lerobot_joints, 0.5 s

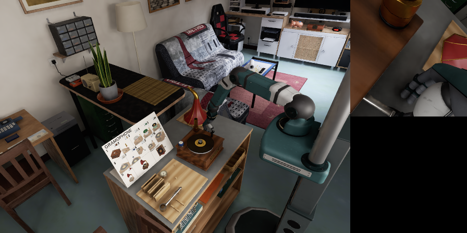R joints 19 80 75 16 -13, 566 -163 31, -46 1 -89, 88 -10 -46, 26, tips 14 26 124, 23 67 125, 6 67 126. Torso joints 925. Base. Camera -7 891 1107, 52 -60 -60, -79 -61 -7
{"j1.pos": 18.6, "j2.pos": 79.8, "j3.pos": 74.6, "j4.pos": 15.9, "j5.pos": -13.4, "grip.pos": 27, "thumb_x.pos": 14.2, "thumb_y.pos": 26.2, "thumb_z.pos": 124.4, "index_x.pos": 23.3, "index_y.pos": 67.4, "index_z.pos": 125.2, "middle_x.pos": 6.3, "middle_y.pos": 67.5, "middle_z.pos": 125.7, "t1.pos": 924.7, "forward.pos": 0.0, "left.pos": 0.0, "turn_left.pos": 0.0}

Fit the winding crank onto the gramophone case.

{"j1.pos": 18.7, "j2.pos": 78.4, "j3.pos": 75.8, "j4.pos": 16.1, "j5.pos": -13.5, "grip.pos": 32, "thumb_x.pos": 15.2, "thumb_y.pos": 24.5, "thumb_z.pos": 124.4, "index_x.pos": 23.3, "index_y.pos": 69.2, "index_z.pos": 125.2, "middle_x.pos": 6.3, "middle_y.pos": 68.8, "middle_z.pos": 125.7, "t1.pos": 924.7, "forward.pos": 0.0, "left.pos": 0.0, "turn_left.pos": 0.0}
